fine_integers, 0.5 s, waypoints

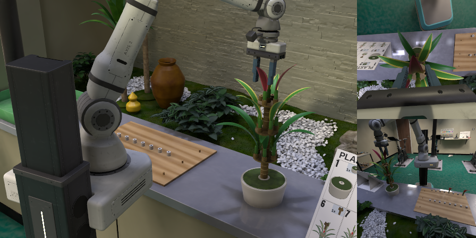R 444 -353 459, -11 2 -99, 17 99 0, 41. Base. Camera -988 -831 999, 80 44 -41, 47 -88 -2
44390,-35308,45939,-2596,-30209,-97,4093,0,0,0

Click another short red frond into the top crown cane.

44277,-35319,47397,-2598,-30203,-172,4558,0,-3,-2
